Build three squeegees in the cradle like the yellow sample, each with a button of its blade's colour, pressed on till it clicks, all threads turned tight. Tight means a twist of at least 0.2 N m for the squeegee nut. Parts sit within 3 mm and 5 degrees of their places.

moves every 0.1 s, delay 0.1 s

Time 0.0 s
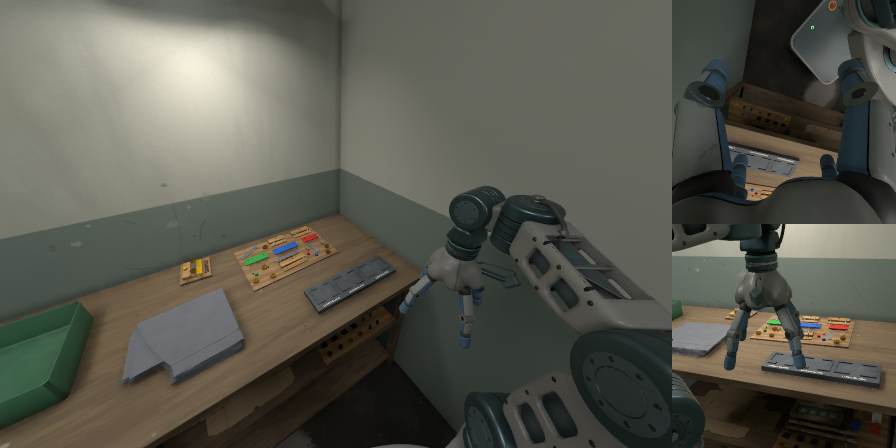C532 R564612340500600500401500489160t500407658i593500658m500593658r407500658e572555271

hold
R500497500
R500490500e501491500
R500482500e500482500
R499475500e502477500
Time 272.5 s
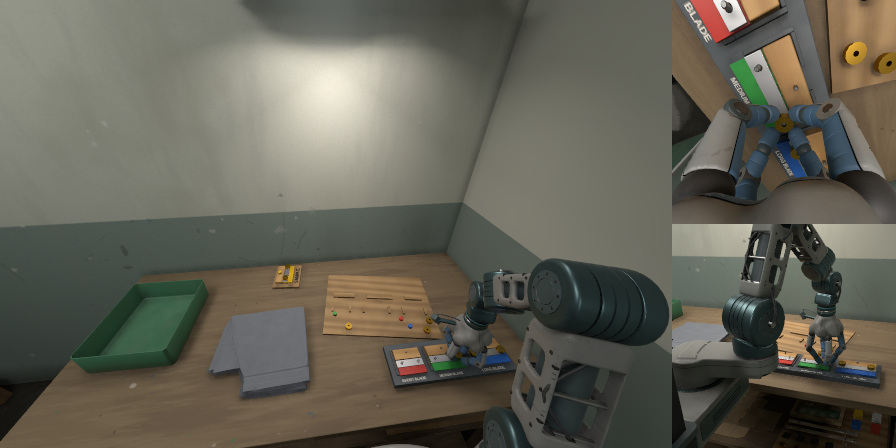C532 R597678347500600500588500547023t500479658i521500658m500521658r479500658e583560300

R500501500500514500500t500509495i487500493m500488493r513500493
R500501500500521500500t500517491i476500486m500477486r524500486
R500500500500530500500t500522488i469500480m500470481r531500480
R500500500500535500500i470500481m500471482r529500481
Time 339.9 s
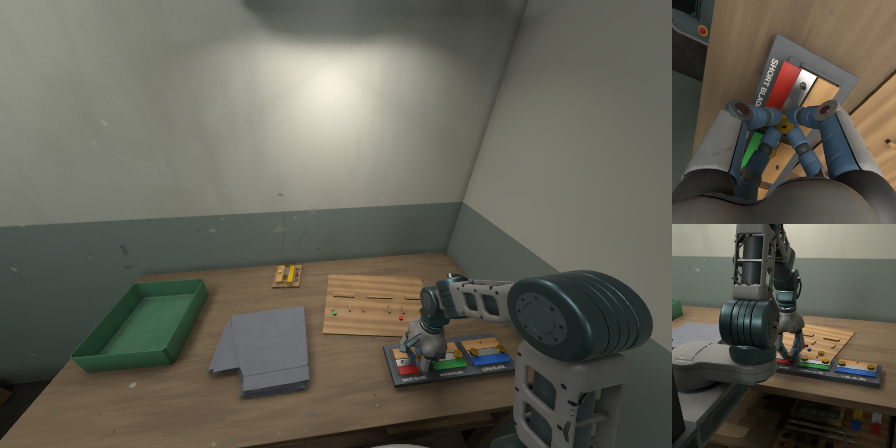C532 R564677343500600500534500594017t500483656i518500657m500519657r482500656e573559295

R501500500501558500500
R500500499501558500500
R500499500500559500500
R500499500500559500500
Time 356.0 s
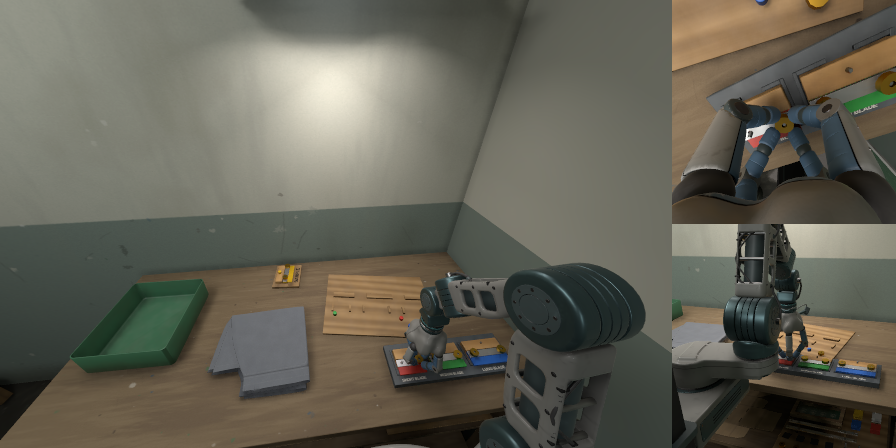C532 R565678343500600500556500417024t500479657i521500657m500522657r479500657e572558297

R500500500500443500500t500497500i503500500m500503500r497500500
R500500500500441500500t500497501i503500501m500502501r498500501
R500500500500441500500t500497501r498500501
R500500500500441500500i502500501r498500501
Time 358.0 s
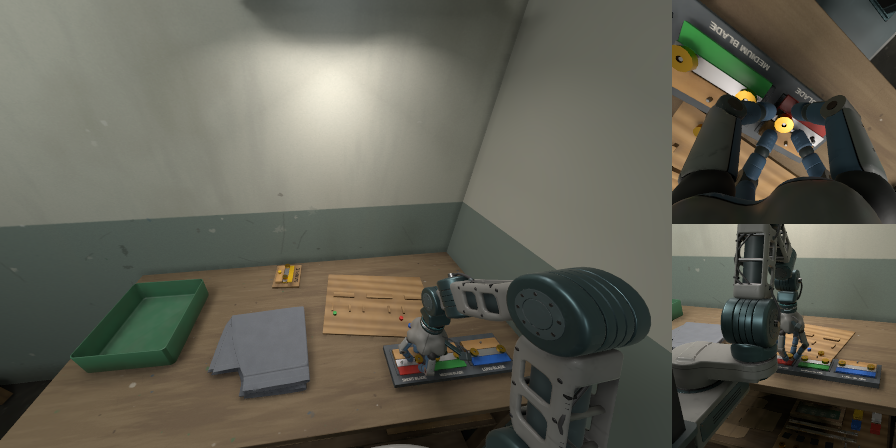C532 R565677343499600500402499481034t500473657i526500657m500527657r474500657e573559296

R500500499501441500500
R500500500501441500500
R500500500500441499500
R500500500500445499500
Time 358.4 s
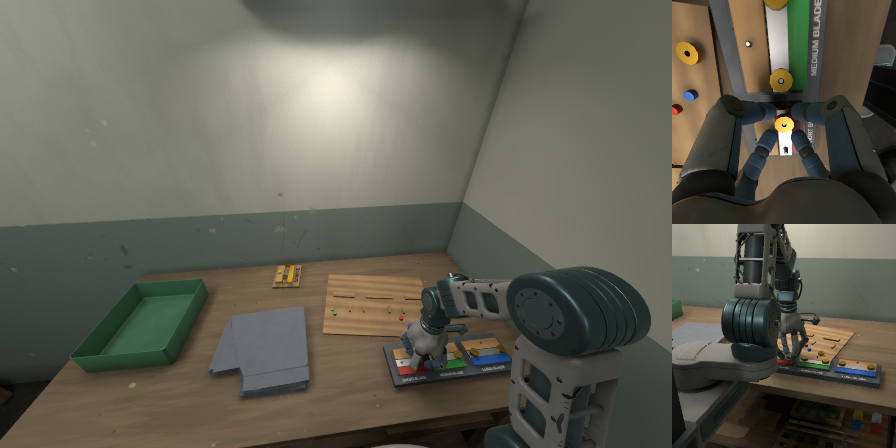C532 R565678343500600500442500419034t500473657i526500657m500527657r474500657e573559296

R500500500500465500500
hold
R500500500500498500500
hold
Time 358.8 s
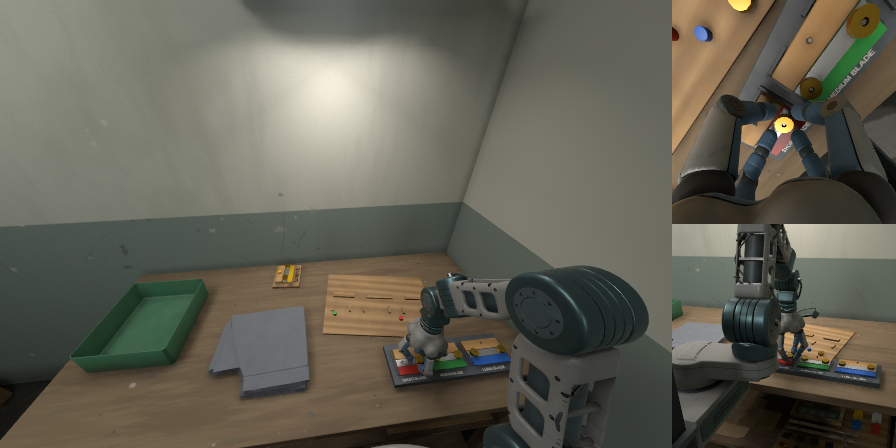C532 R565678343500600500491500400034t500473657i526500657m500527657r474500657e573559296

hold
R500500500500502500500t500504500i495500500m500495500r504500500
R500500500500503500500
R500500500500506500500t500504500i495500500m500495500r504500500e501501497
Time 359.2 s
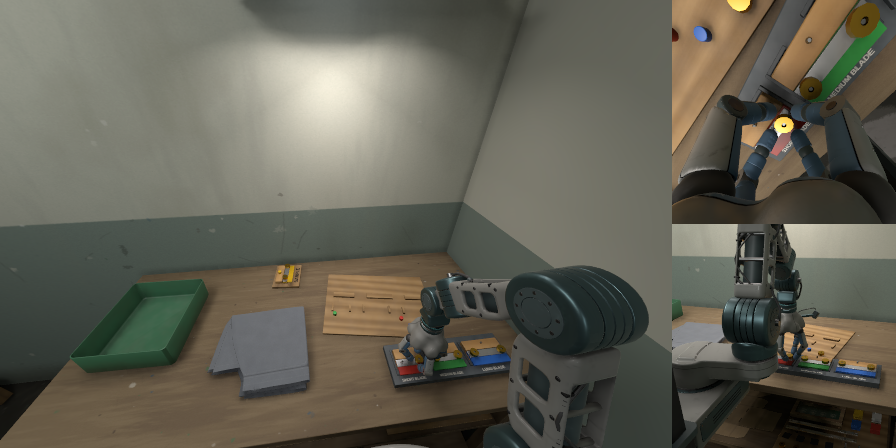C532 R565678343500600500489500401028t500476657i523500657m500524657r476500657e573559296

R500500500500510500500t500504500i495500500m500495500r504500500
R500500500500517500500t500504500i495500500m500495500r504500500
R499500501500526500500t500504500i495500500m500495500r504500500
R500500500500539500500t500504500i500500499m500500499r499500500
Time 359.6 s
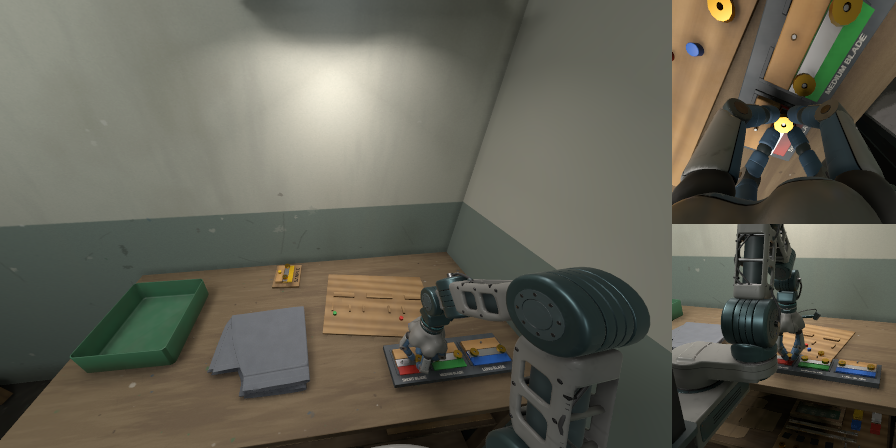C532 R565678343500600500465500406021t500480657i519500658m500520658r480500658e573559296

R500500500500549500500t500506497i488500494m500488494r511500495
R500500500500554500500t500513493i477500487m500477487r522500488
R500500500500556500500t500518489i469500481m500468480r531500481
R500500500500557500500e501501498
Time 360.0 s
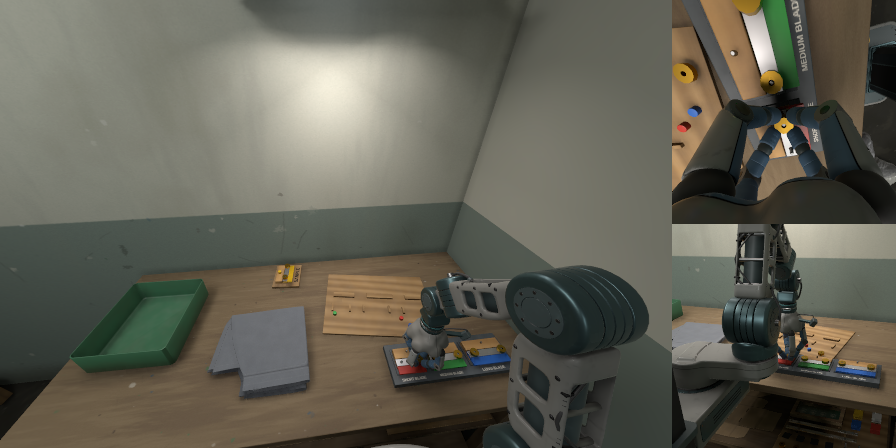C532 R565678343500600500410500457017t500482656i517500657m500519657r481500657e573558296

R500500500500556500500
R500499500500556500500
R500500500500556500500
R500500500500556500500
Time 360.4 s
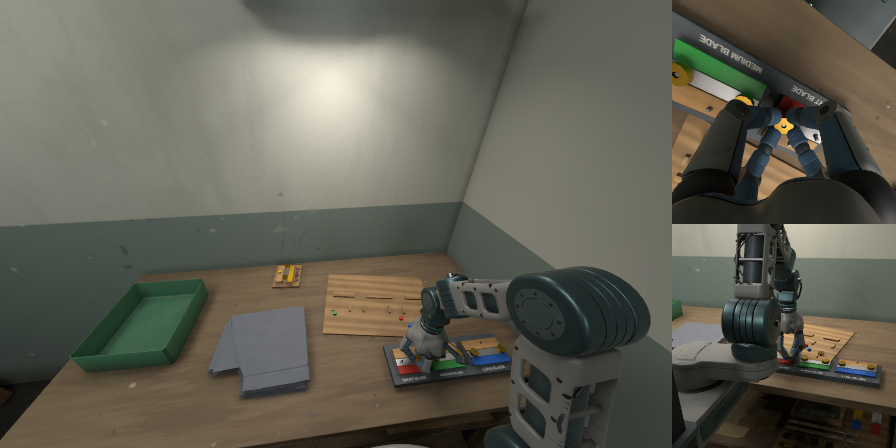C532 R565678343500600500404500527017t500483656i517500657m500518657r481500657e573559296

R500500500500556500500
R500500500500556500500e501502498
R501500500500556500500
R501499500500556500500
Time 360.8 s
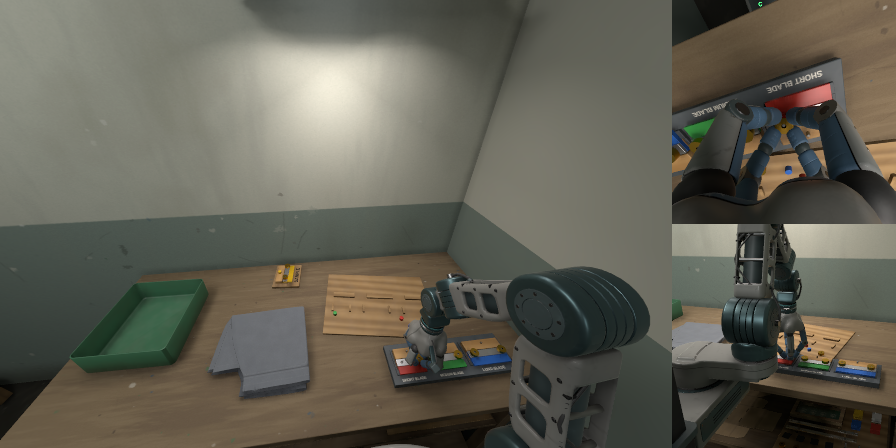C532 R565678343500600500454500589017t500483656i517500657m500518657r481500657e573559296

R500500501500557500500
R500500501500557500500
R501500500500556500500
R501500500500556500500
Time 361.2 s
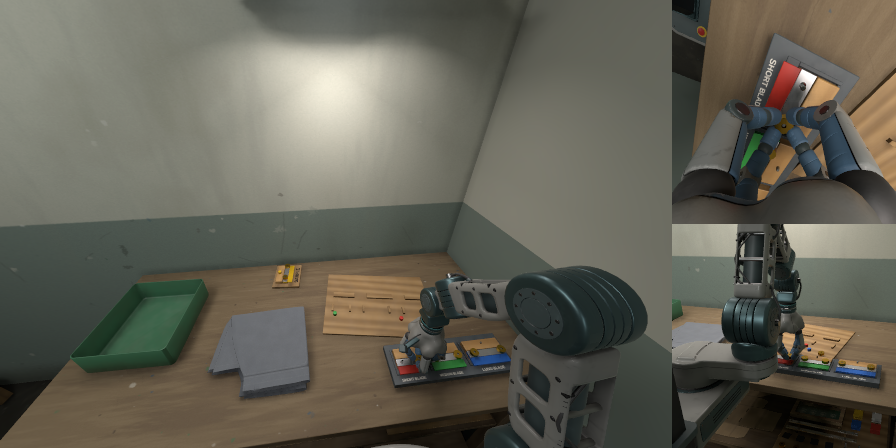C532 R565678344500600500544500590017t500483656i517500657m500518657r481500657e572559296

R501500499500556500500
R501500499500556500500
R500500500500556500500
R500500500500556500500e501502498
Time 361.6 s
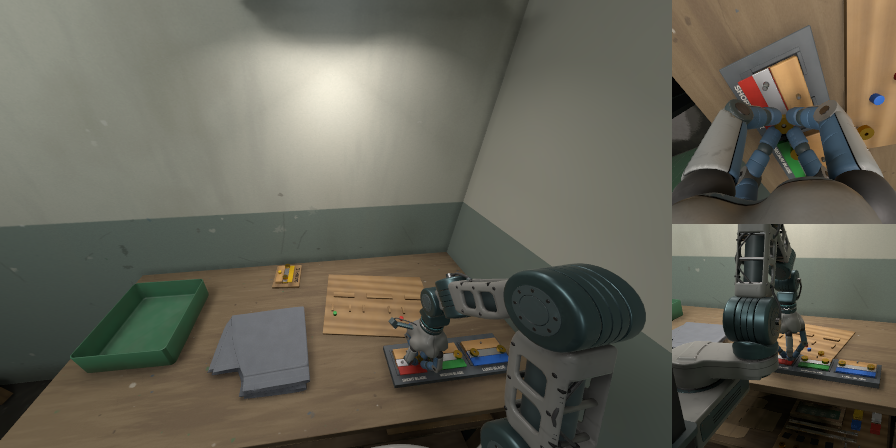C532 R565678343500600500596500529017t500483656i517500657m500518657r481500657e572558297

R500500500500556500500
R501500499500557500500
R500500500500553500500
R501500500500534500500i471501481r529501481
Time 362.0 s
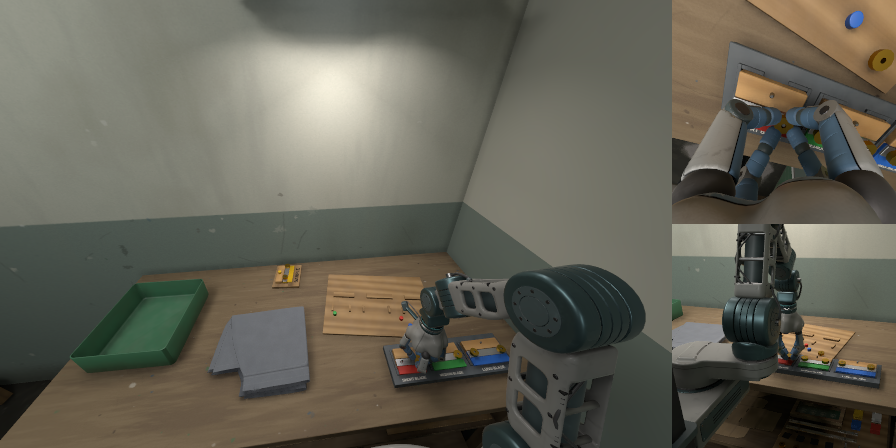C532 R565678343500600500587500451017t500483656i517500657m500518657r481500657e572558296

Ri471501481r529501481
Ri471501481r529501481
Ri471501482r529501482
Ri471501482r529501482
R500500500500500500500t500509496i485501492m500484492r516501492
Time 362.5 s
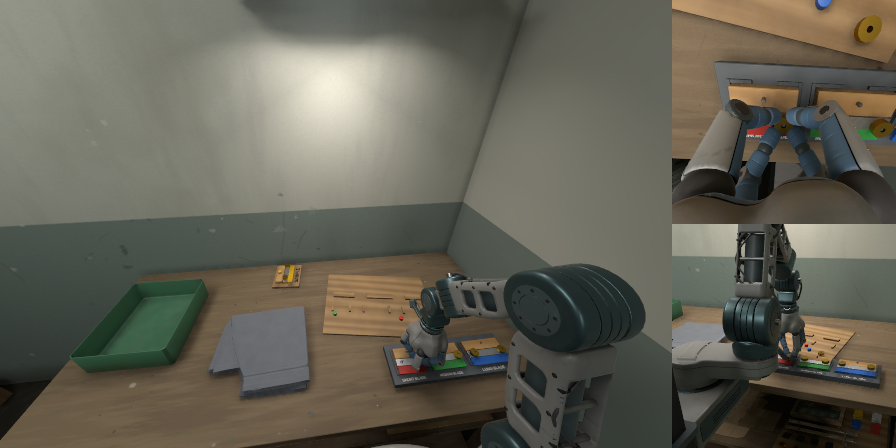C532 R565678343500600500581500442017t500482656i517500657m500518657r481500657e572558297

R500499500500498500500t500499500i500500499m500501500r500500499
R500499500500493500500t500498500i502500500m500502500r498500500
R500499500500485500500t500496500i504500500m500504500r496500500
R500499499500474500500t500494500i507500500m500506500r495500500
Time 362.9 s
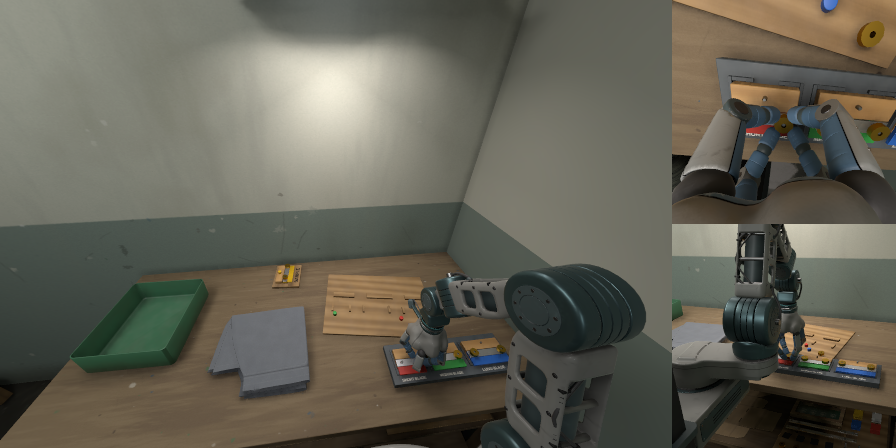C532 R565678343500600500588500452022t500480656i520500657m500521657r478500657e572558297

R500500500500461500500t500494501i507500500r495500500
R500500500500453500500i505500500
R500500500500451500500
R500500500500451500500
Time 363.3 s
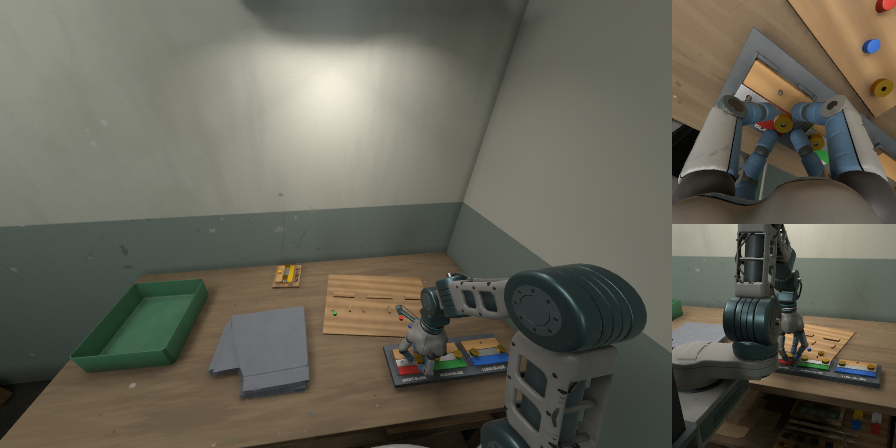C532 R565678343500600500599500513033t500474657i526500657m500526658r474500657e572558296

R500500500500451500500
R500500500500451500500
R500500500500450500500
R500500500500461500500
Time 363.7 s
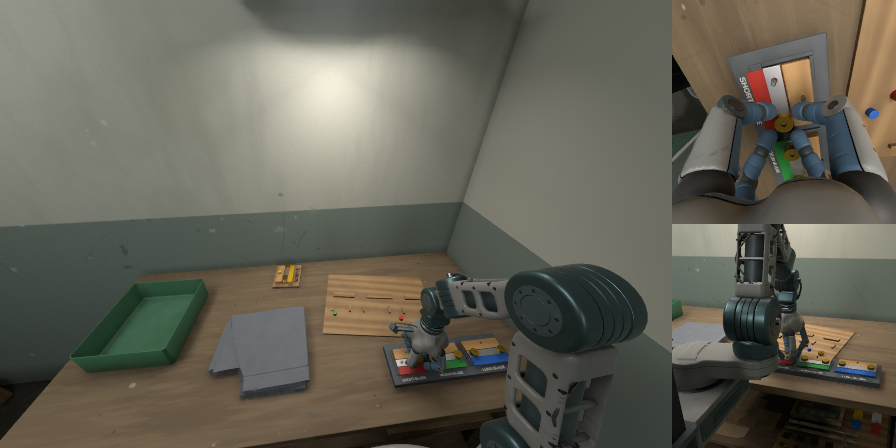C532 R565678343500600500565500576033t500474657i526500657m500526658r474500657e572558296

R500500500500481500500
hold
hold
Rt500505500i496500500m500495500r504500500
hold
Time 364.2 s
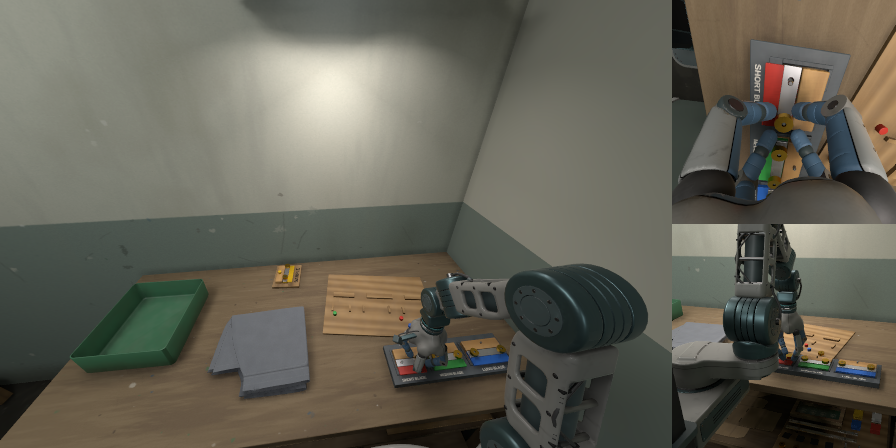C532 R565678343500600500552500586033t500474657i526500657m500526658r474500657e572558296

R499500500500501500500t500505500i496500500m500495500r504500500
R499500500500502500500t500505500i496500500m500495500r504500500e501503497
R500500500500505500500t500505500i496500500m500495500r504500500
R500500500500508500500t500501500i496500500m500495500r504500500
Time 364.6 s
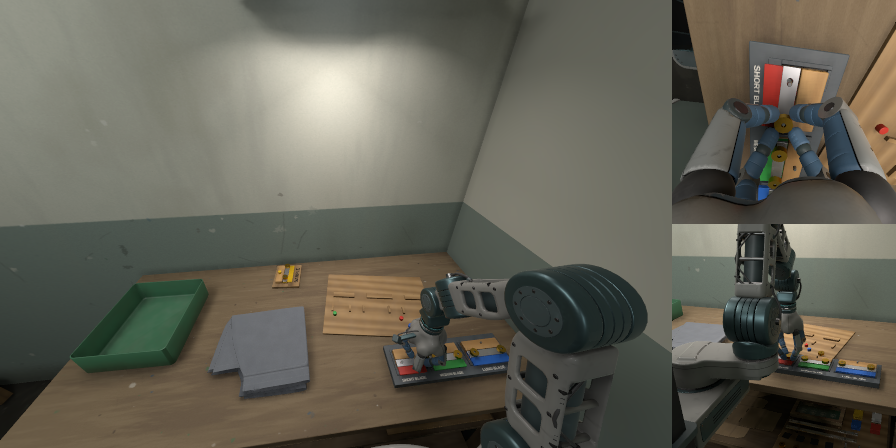C532 R564678343500600500554500584021t500480658i522500657m500520658r478500657e573559295

R500500501500514500500t500499499i496500500m500499499r504500500
R500500500500520500500t500505498i496500498m500493497r505500498
R500500499500524500500t500514493i484500491m500482490r516500491
R500501500500525500500t500521489i474500484m500472483r526500484
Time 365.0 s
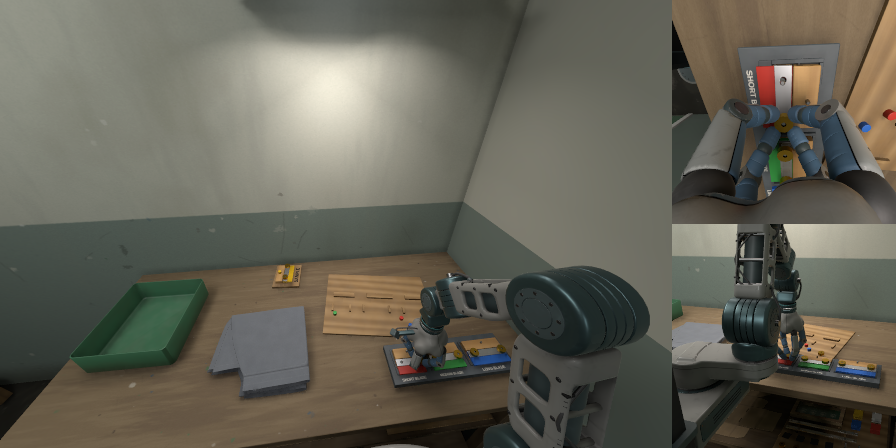C532 R564677343500600500572500570020t500480658i520500658m500520658r480500658e572558296

R500500501500526500500t500517491i477500486m500474485r522500487
R500500501500527500500t500519491i474500485m500472484r524500486
R501500500500527500500t500518491i473500484m500470482r524500486
R500500499500527500500t500520489i471500482m500468480r527500483
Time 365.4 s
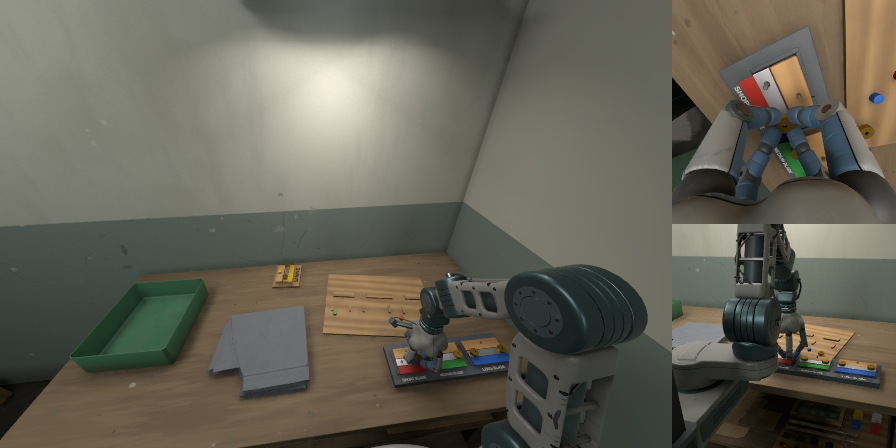C532 R564678343500600500591500542017t500483657i519500656m500519658r482500656e572558296

R500500500500527500500
R501500500500528500500
R501500500500528500500i472500483
R500500500500526500500
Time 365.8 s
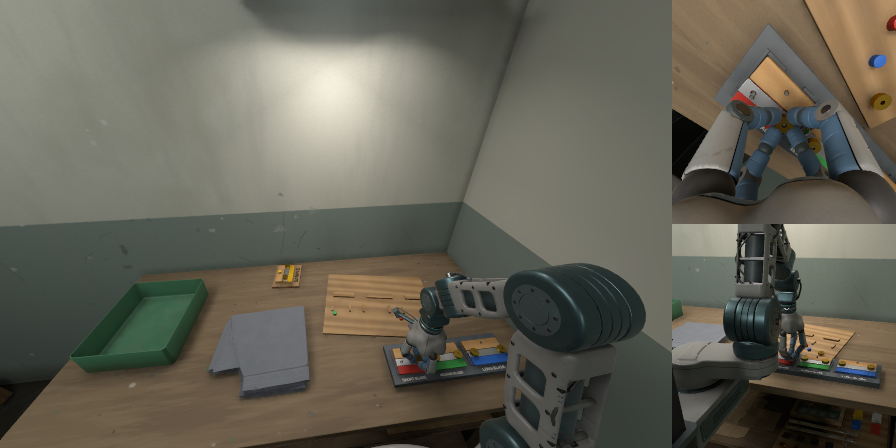C532 R564678343500600500600500499017t500483657i518500656m500518658r482500656e572558297

R500500500500516500500
hold
R501500500500502500500
hold
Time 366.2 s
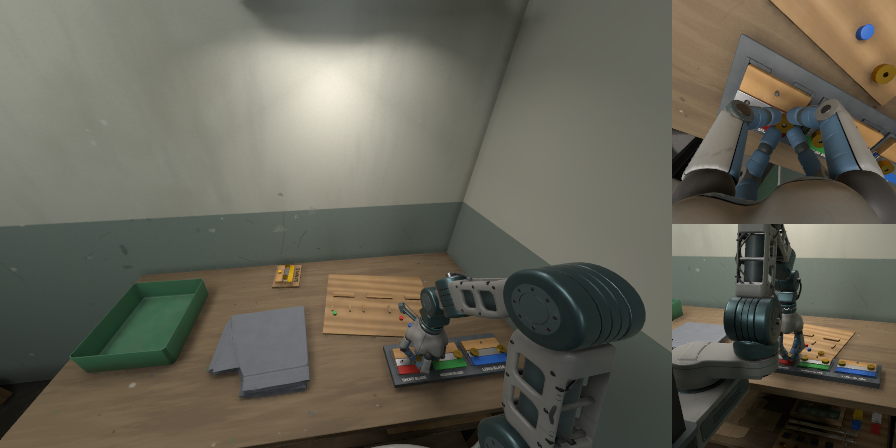C532 R564678343500600500598500480017t500483657i518500656m500518658r482500656e572558297

hold
Rt500510495i485500492m500483491r515500492
R500499500t500501500i499500500m500501500r499500500
Rt500498500i502500500m500502500r498500500
Rt500496500i504500500m500504500r496500500
Rt500493500i507500500m500507500r494500500
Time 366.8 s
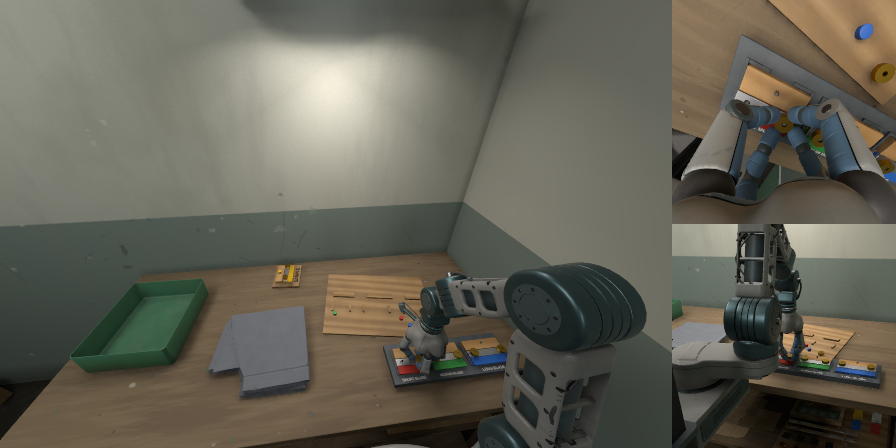C532 R564678343500600500598500479023t500480657i521500657m500521658r479500657e572558297

Rt500493499i507500500m500506499r493500500
R500500500t500496500i504500501r496500501
hold
R501495501500499500500
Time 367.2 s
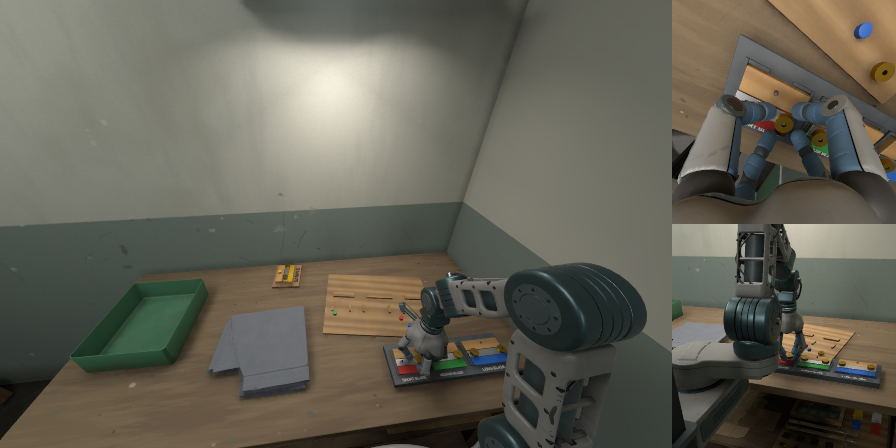C532 R564678343500600500598500479034t500473657i527500657m500527657r473500657e572558297

R502487503500496500500
R504485507500487500500
R507490511500472500500m500499501
R509495515500462500500
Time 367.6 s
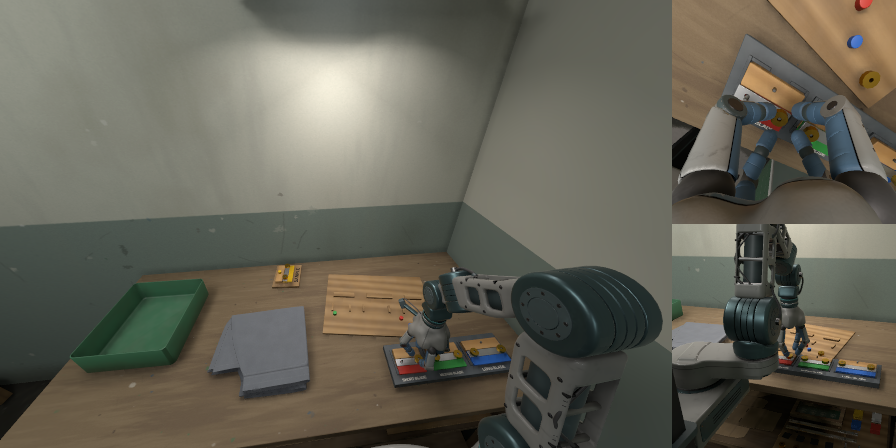C532 R566673346500600500600500500034t500474657i527500658m500527657r473500658e573557295

R509497516500459500500
R509498516500458500500
R510499516501458500500e504506509
R510500516500458500500e505507508
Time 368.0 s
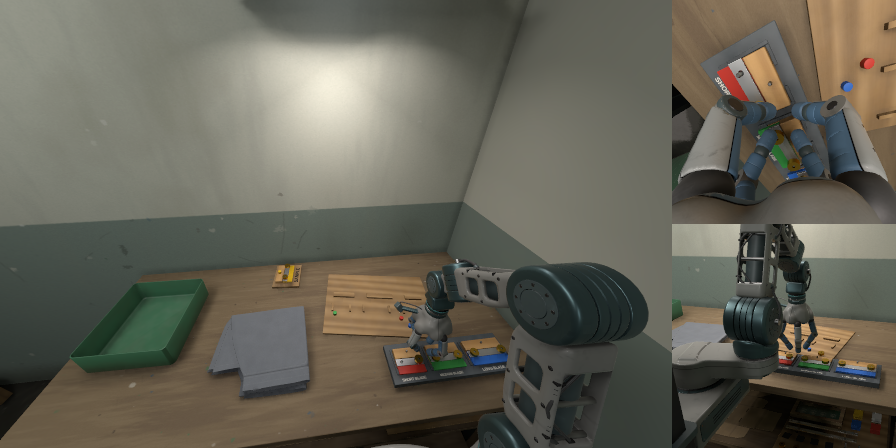C532 R571672353500600500582500558033t500474657i527500658m500526658r473500658e574559298

R510499515500458500500
R510500516500458500500
R510500517501458500500
R510500517501458500500
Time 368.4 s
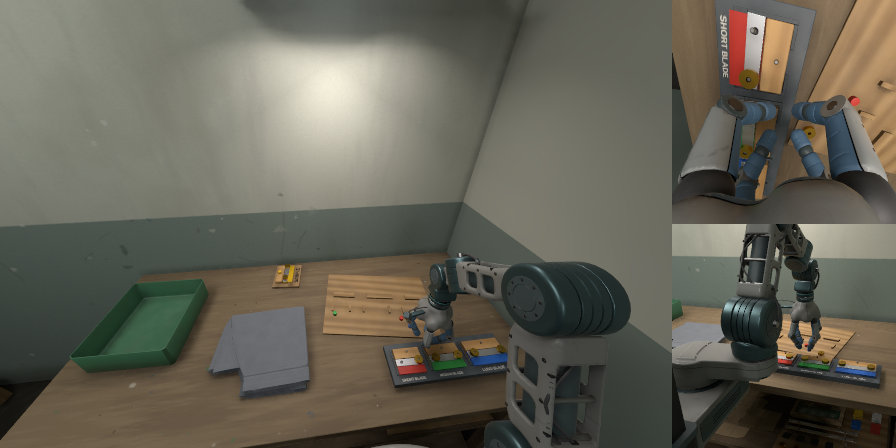C532 R575672360499600500533500594033t500474657i527500658m500526658r473500658e576562303

R510501516500458499500
R510502516500458499500
R510502516501459500500
R509503515501459500500
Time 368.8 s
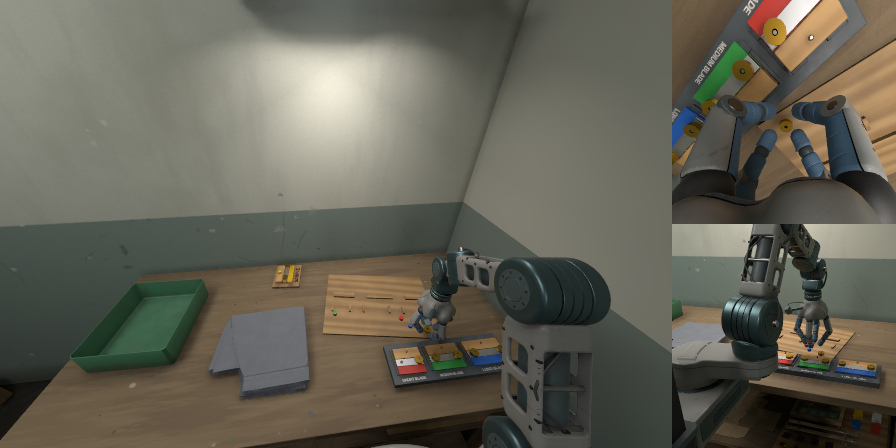C532 R579672366500600500480500598033t500474657i527500658m500526658r473500658e577563307

R509505515500458500500
R508508514500464499500
R507512511500475499500
R505511507501487500500
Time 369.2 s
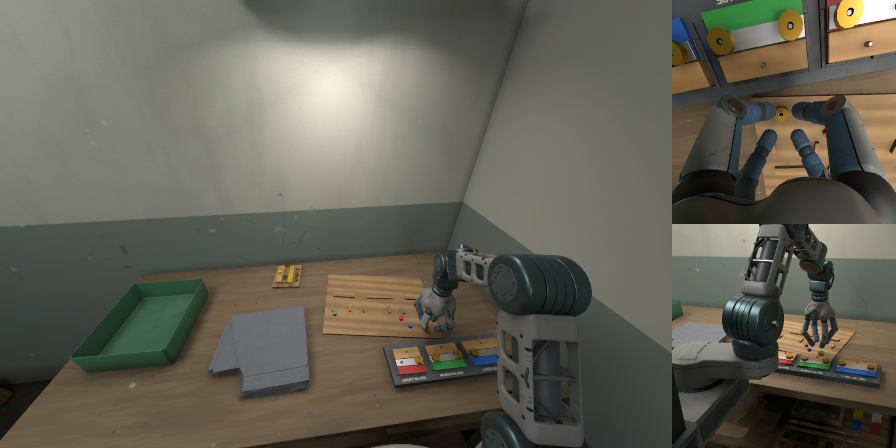C532 R583676372500600500429500571033t500474657i527500658m500526658r473500658e579568315

R502506503501495500500
R501501501
hold
hold
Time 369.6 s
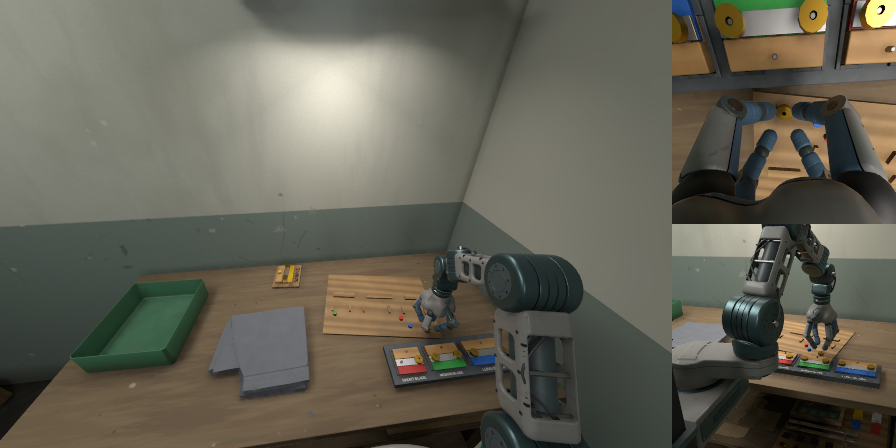C532 R583677373500600500426500567033t500474657i527500658m500526658r473500658e579568316

R500507500500499500500e501506502
R500514500
R500516500500499500500
R499514500500499500500
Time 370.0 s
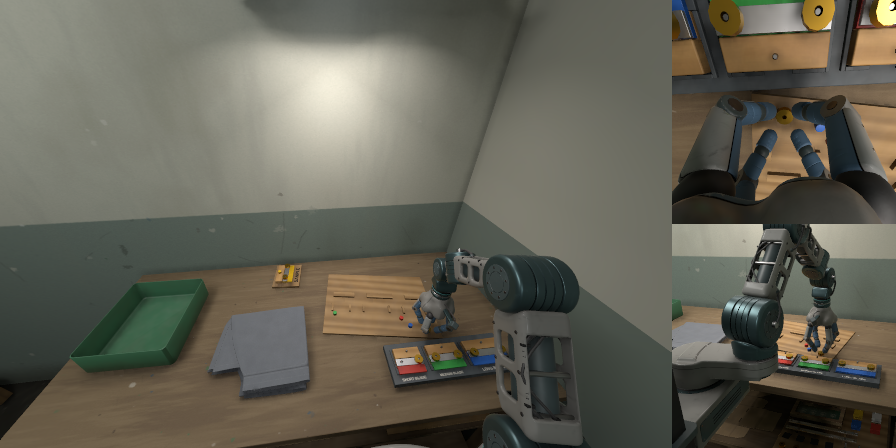C532 R583681373500600500425500566033t500474657i527500658m500526658r473500658e579570317

R499511500500499500500
R500507500
R500504500
hold
